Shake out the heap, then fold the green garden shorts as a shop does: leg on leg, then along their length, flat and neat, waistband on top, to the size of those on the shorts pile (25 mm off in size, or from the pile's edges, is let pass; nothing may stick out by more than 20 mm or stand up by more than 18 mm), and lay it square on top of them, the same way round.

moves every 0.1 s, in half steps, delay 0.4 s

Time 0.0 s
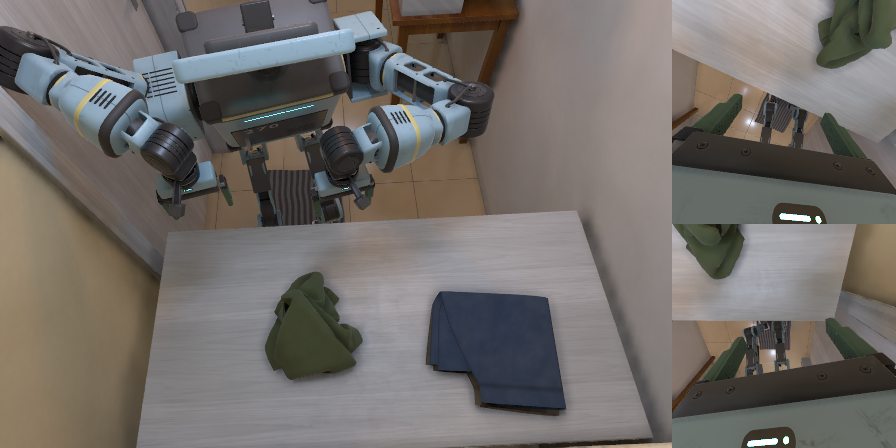C562 R419714372501600499404500472110e353640408 L496730382500600501404500473110e564686416

hold
R500496500 L500494500
R500484500e489498492 L500482500e499508494
R499468502498500499500e484488485 L500468500498500499500e496506492
R500454500e487472490 L500456500e494492495
R499446502e491466496 L500446500e493478500
R499444502499500502500e494464501 L500444503500500500500e492472501
R502454501e499462502 L499454502e494470505
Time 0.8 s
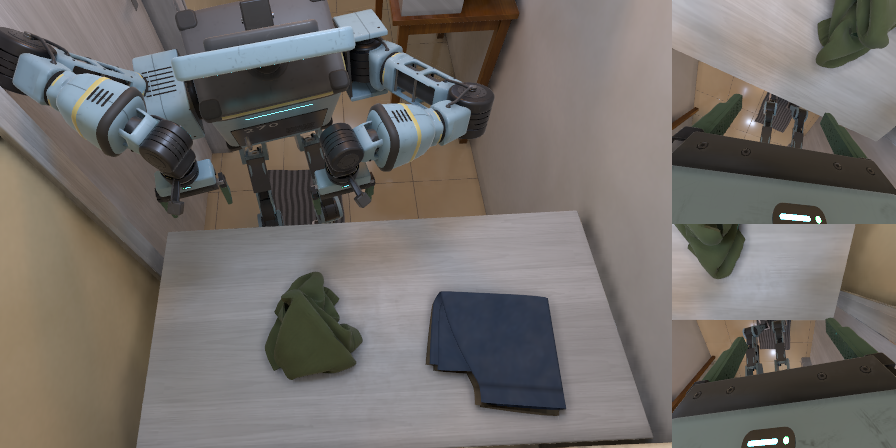C562 R419711373501600499404500472110e352640408 L496727382500600501404500473110e564687416

R502460501498500499500e499462502 L500460500498500499500e494470508
R500460500e499458504 L500460500e493466510
R499456502e500456507 L500456500e493462512
R499458502e502456507 L499458502e492462514
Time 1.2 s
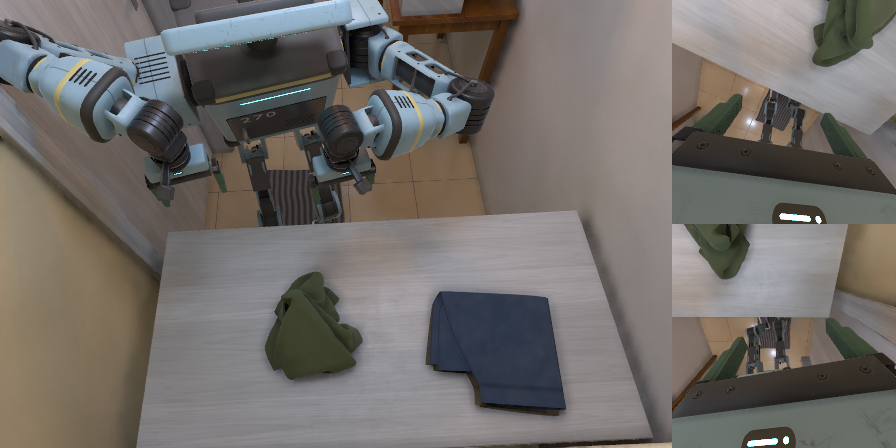C562 R419699373501600498404500472110e350633407 L496715382500600500404500473110e563683415

R500460500e504456505 L499460502499500502500e492464517
R500462500e505456506 L500462500e491462518
R500464500e507458508 L501464498500500500500e488464519
R501474498502500501500e509462504 L501474498503500500500e487472520
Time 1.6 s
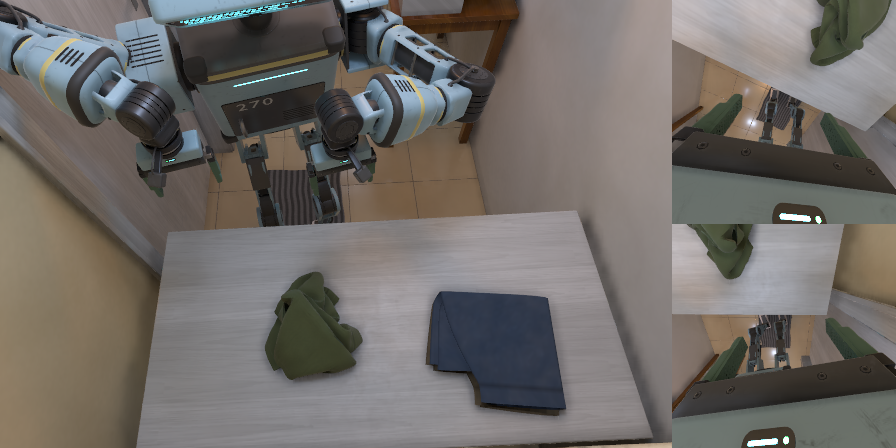C562 R419690373501600497404501472110e350624408 L496706382501600499404500473110e561675417

R501488496e513470500 L501490498504500501500e487482520
R502504494504500501500 L501506498e492498511
hold
hold
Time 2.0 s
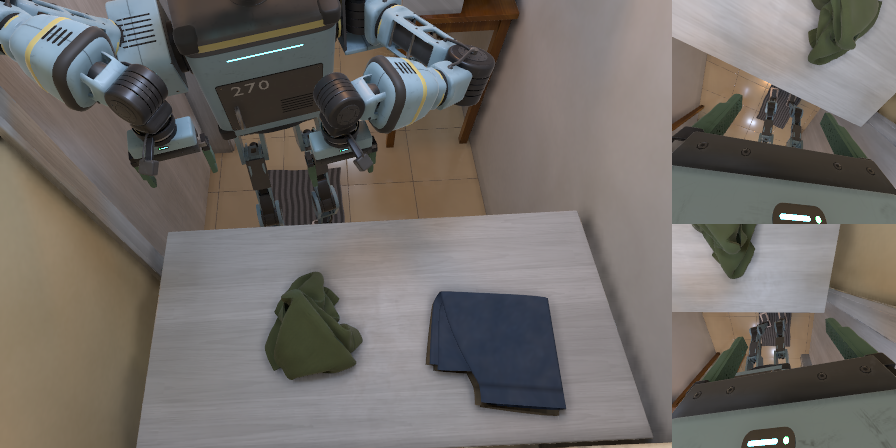C562 R419681373501600498404500472110e351615410 L496697382500600499404500473110e559667421

R499492502
hold
B501501499
B508505490
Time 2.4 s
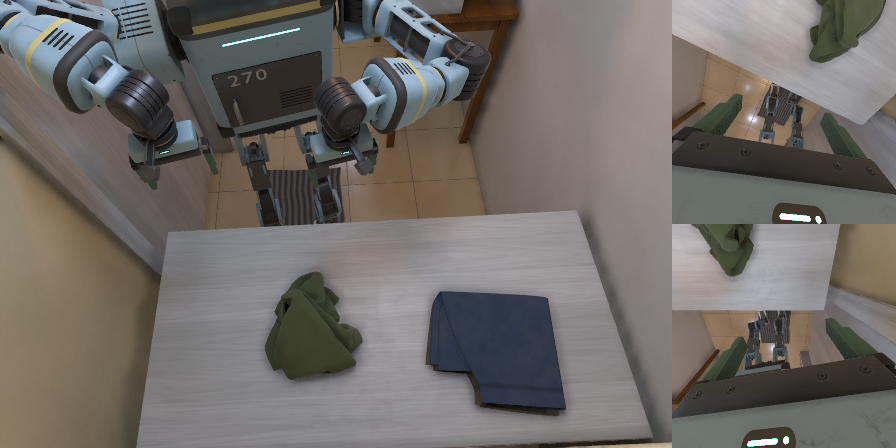C562 R419683372500600501404500472110e353611408 L496699382500600502404500473110e557666424

B520513476
B532520462
L507504490502500501500 B540525452
B543527448
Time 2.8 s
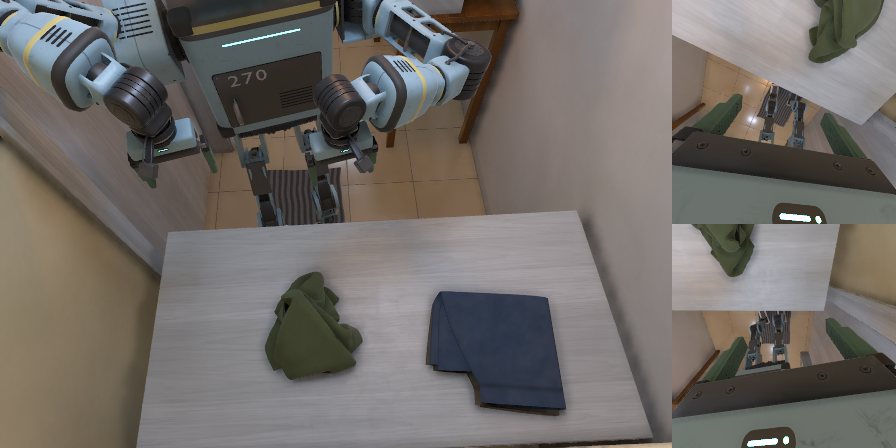C562 R419682372501600500404501473110e353611409 L496697382500600501404500473110e557665423

B541526451
B535522459
L496496505 B524516471
B511507486
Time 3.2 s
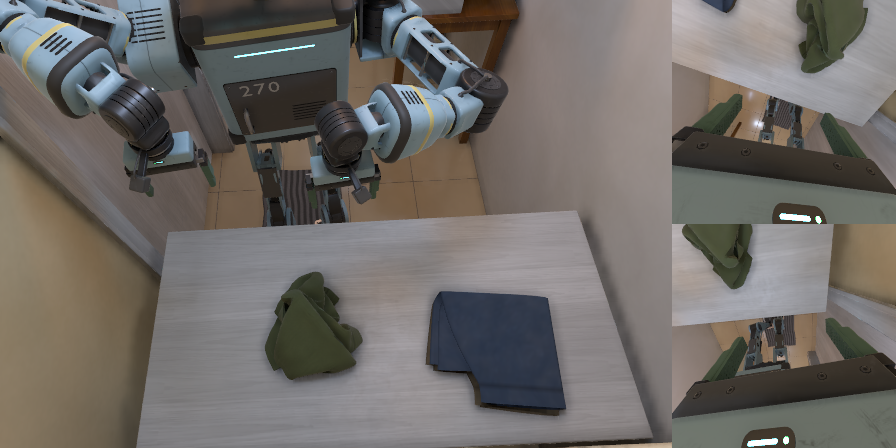C562 R419682364501600500401501485110e357611409 L497698364500600501401500485110e561665402

hold
hold
hold
hold
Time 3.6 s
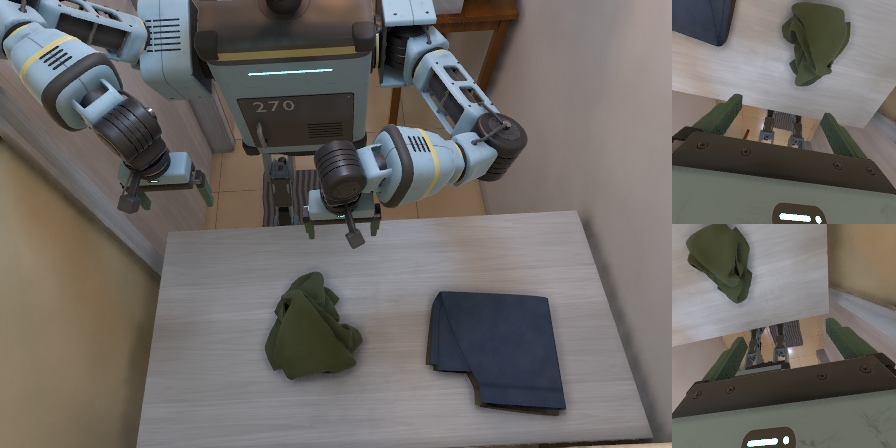C562 R419682356500600500400500496110e362611409 L496698348500600502400500496110e564665376

hold
hold
hold
R499500502 L499500502
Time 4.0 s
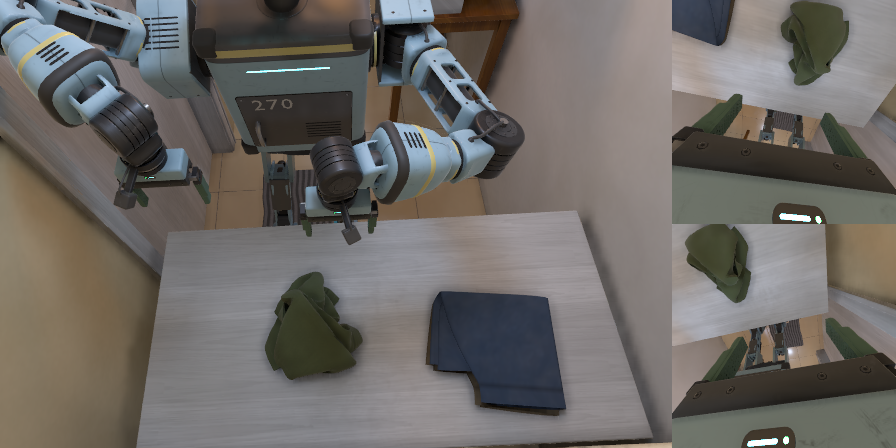C562 R418681358501600499400501496110e362611409 L495697350500600501400500496110e564665375

B500503500
B500508500
B500515500
B500521500
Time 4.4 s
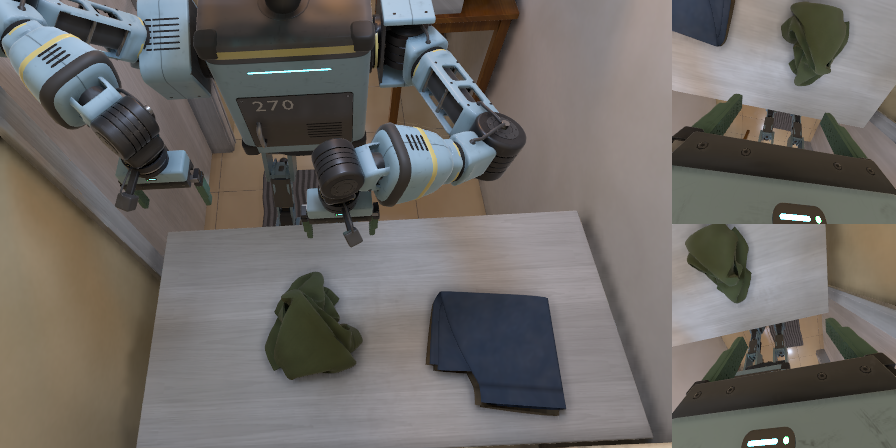C562 R418682358501600500400501496110e362611409 L495697349500600501400500496110e564665375

B500526500
B500530501
B500533501
B500534500
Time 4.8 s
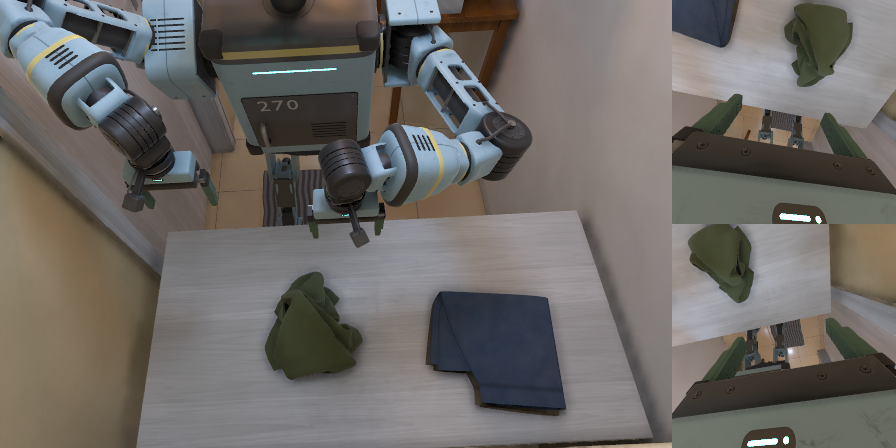C562 R422682358501600500400501496110e365611409 L499698349500600501400500496110e568665375

B500533500
B500531500
B501529500
B501525500
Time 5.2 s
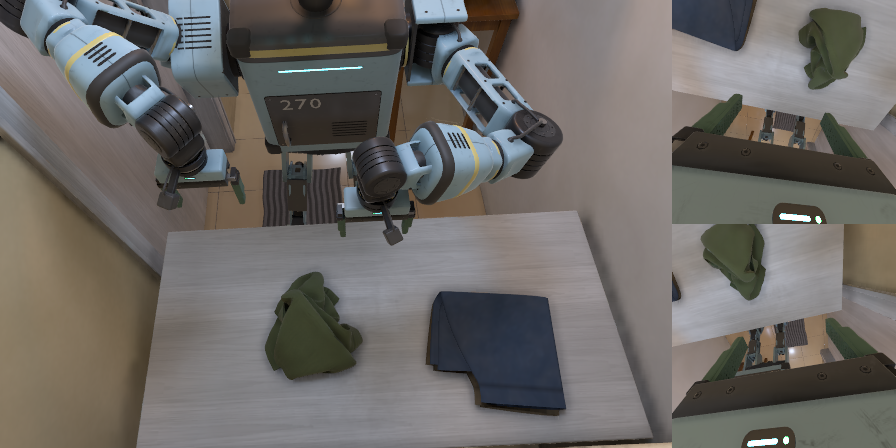C562 R436682358501600500400501495110e378611409 L513698350500600501400500496110e580665376

B500519500
B500513500
B500507500
hold
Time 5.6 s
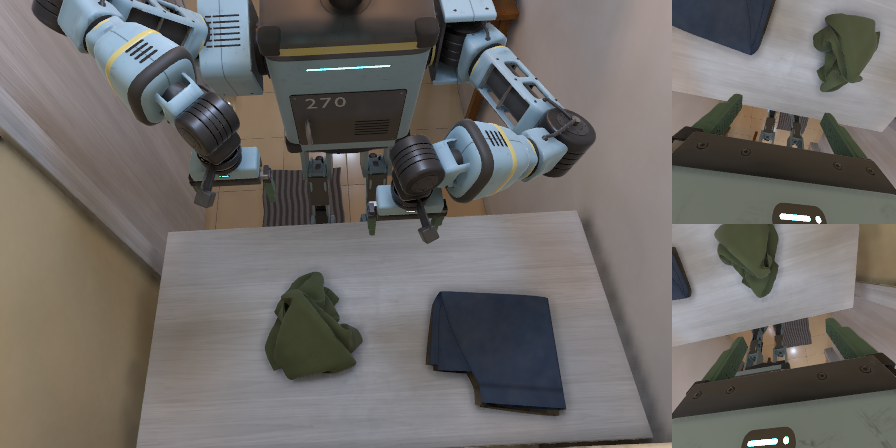C562 R450682359500600500400500495110e392611410 L527698350500600501400500496110e594665376

hold
hold
hold
hold
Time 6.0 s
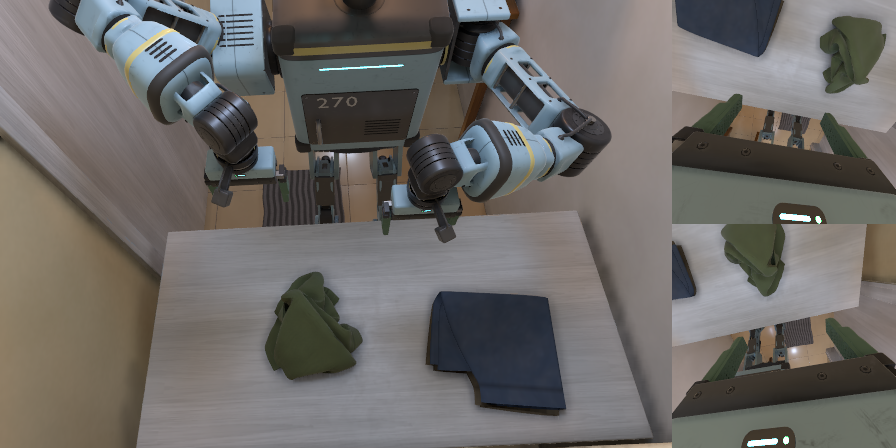C562 R455682359500600500400500495110e399611410 L532698350500600501400500496110e601665377

hold
R500502500501502498500
R499504502502504494500
R499504504504508488500
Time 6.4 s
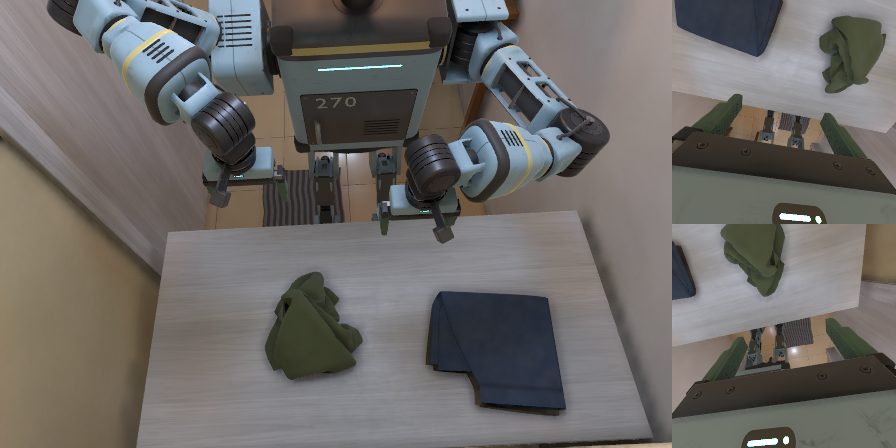C562 R455682359501600500400501495110e398611410 L532698350500600501400500496110e601665377

R501506508506514479500
R503508510508520473500
R503510510511524468500
R504508511514526465500
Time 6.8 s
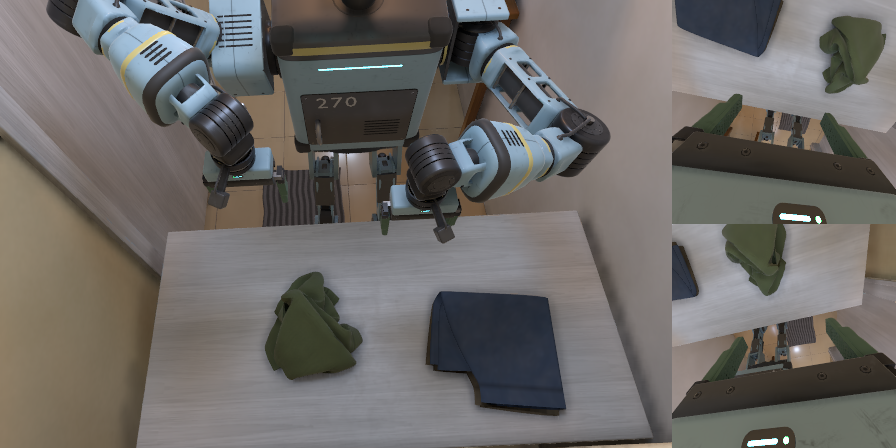C562 R455682359503600500400503497110e398612410 L532698350500600501400500496110e601665377

R507506510516530459500
R508502509517534455500
R507498508521536453500
R505494506523538450500
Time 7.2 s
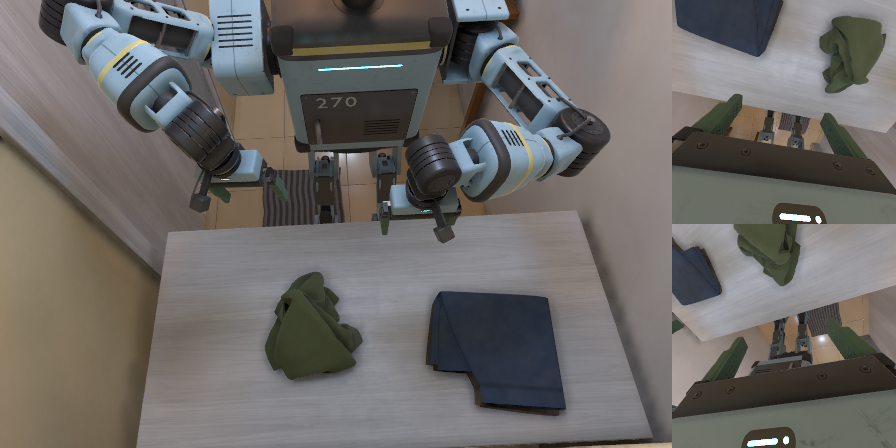C562 R455684361525597505404524514110e389618412 L532698350500600501400500496110e601665377

R505490504525540447500
R501488498527540448500
R496484495530540447500
R493484492530538447500
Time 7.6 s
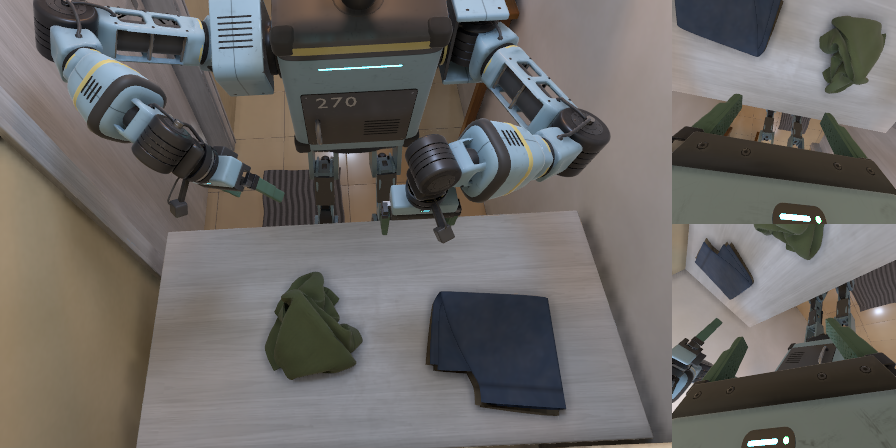C562 R457684363558581507425550542110e377630417 L532698350500600501400500496110e601665377

R487484490530536450500
R482484487531534453500
R480486487529530455500
R478488489528528456500
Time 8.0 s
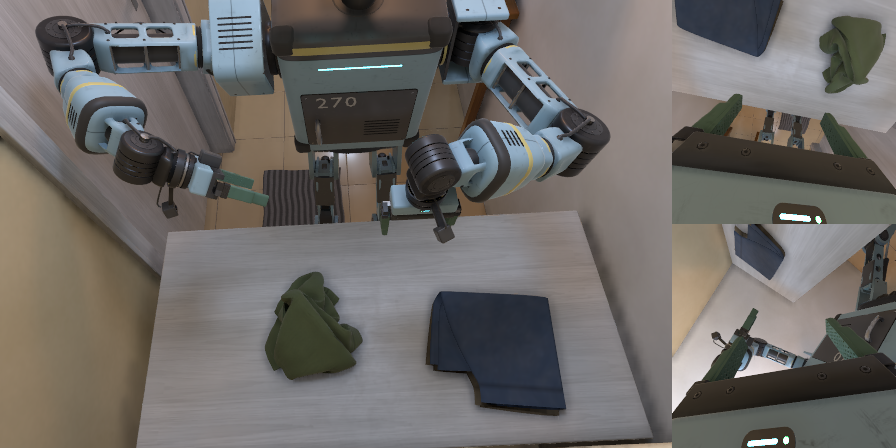C562 R457681362586551499466560572110e366648425 L532698350500600501400500496110e601665377

R478492489525524461500
R478496489523520467500
R480496490519516472500
R483498492515512476500
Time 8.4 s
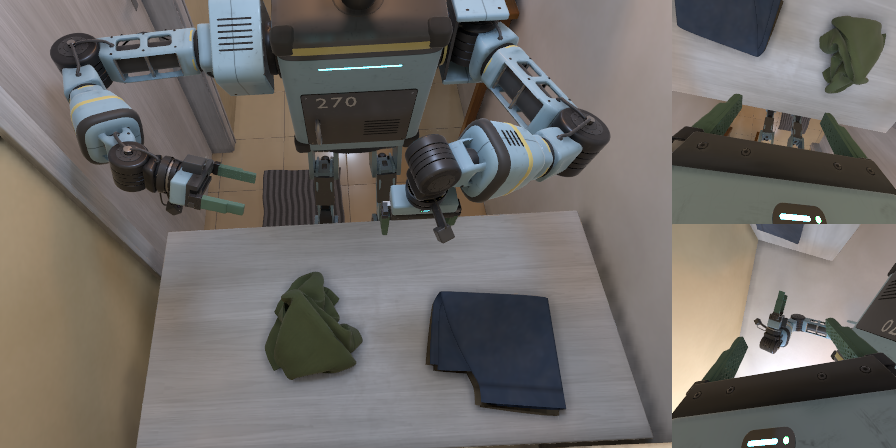C562 R452678360597519484505547588110e360666434 L532698350500600501400500496110e601665377

R489500494512508484500
R494500498507506490500
hold
R500500500
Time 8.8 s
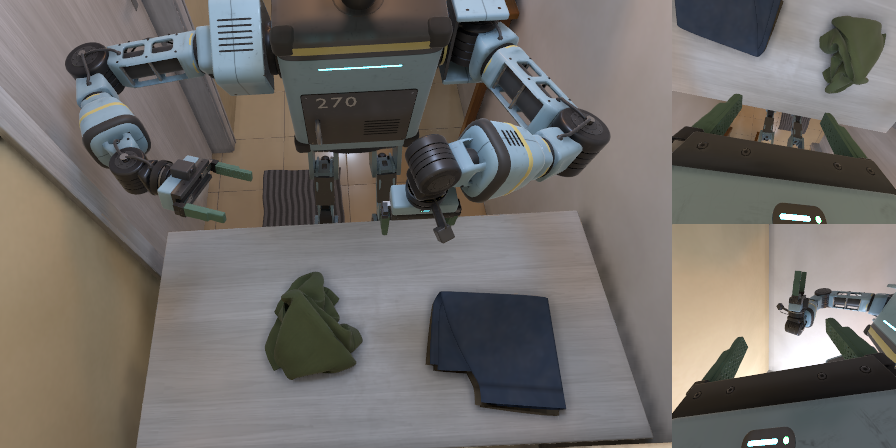C562 R448677357596499471528528592110e360678441 L532698350500600501400500496110e601665377

hold
hold
hold
R498498499
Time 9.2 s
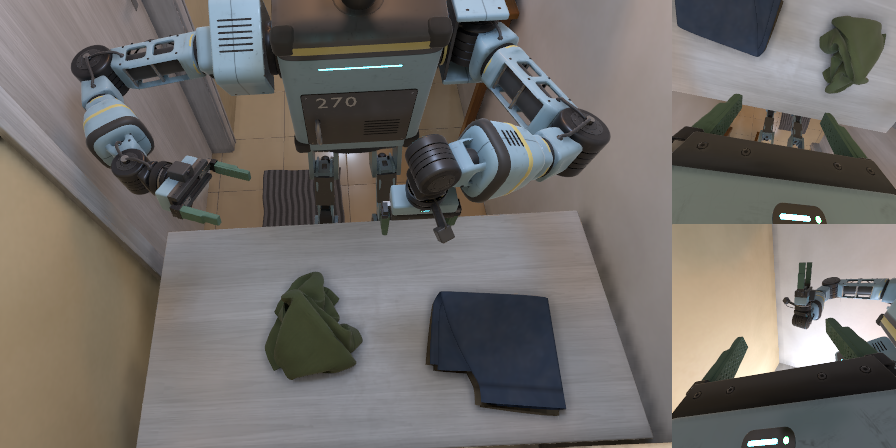C562 R447677357594494468533522592110e360682444 L532698350500600501400500496110e601665377

R498498496504502498500
R496500492506504495500
R492500487512506491500e502512501
R486498482517508488500e502518504
R484500478521510486500e502516504
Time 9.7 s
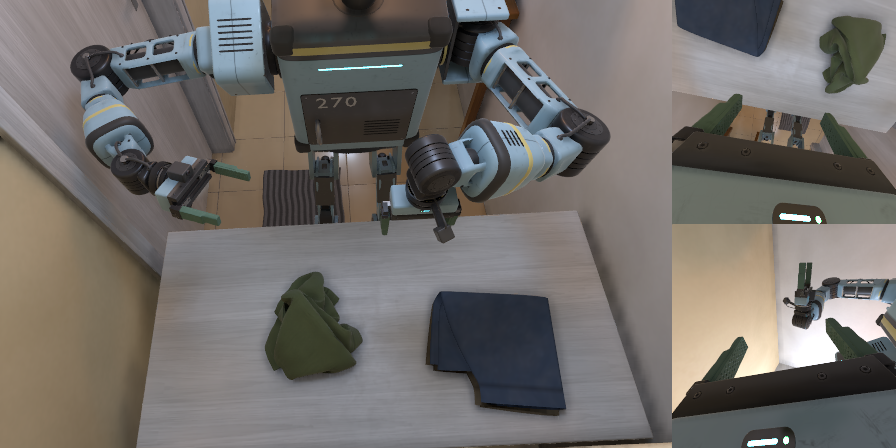C562 R446677357594495468533522592110e360681443 L532698350500600501400500496110e601665377

R481500473524512481500e502514504
R479502469529514479500e503518502
R475504463534516475500e504520501
R472506461537516471500e504524505
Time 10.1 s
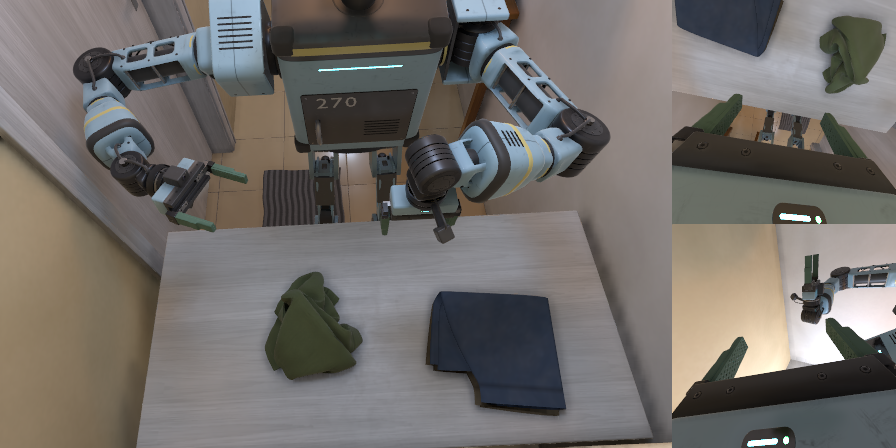C562 R444676353592491462539509592110e360683444 L532698350500600501400500496110e601666377

R470508460539516465500e505526504
R468514456543518460500e507530500
R465518453547516458500e508532499
R465522451549516455500e510536497
